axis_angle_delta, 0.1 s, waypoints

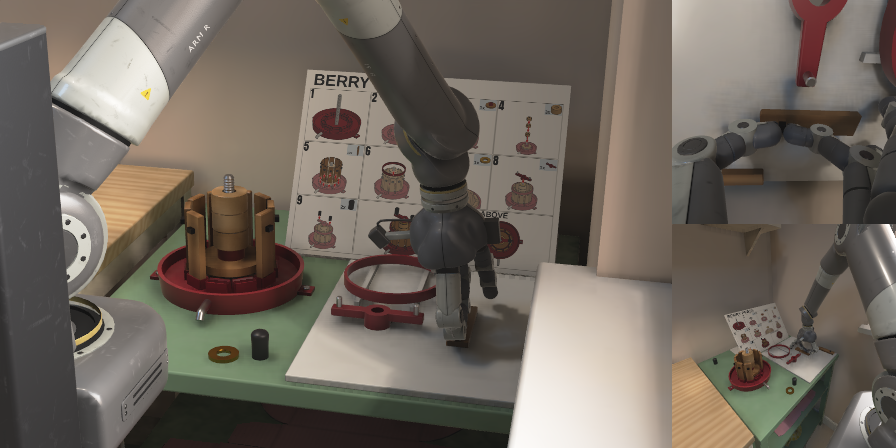R 515 -355 28, 5 -14 -99, 100 2 5, 1, tips 0 -15 158, 30 105 171, 0 10 160, -30 106 170. Base. Camera -818 -510 683, 91 22 -36, 24 -97 1

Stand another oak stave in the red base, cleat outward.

position: 0.0 0.0 0.1; rotation: -0.05 0.61 -0.79 0.2; gripper: 0.5; thumb: 0.0 -0.2 0.0; index: 0.0 0.0 0.0; middle: 0.0 0.3 0.0; ring: 0.0 0.0 0.0
base: 0.0 0.0 0.0
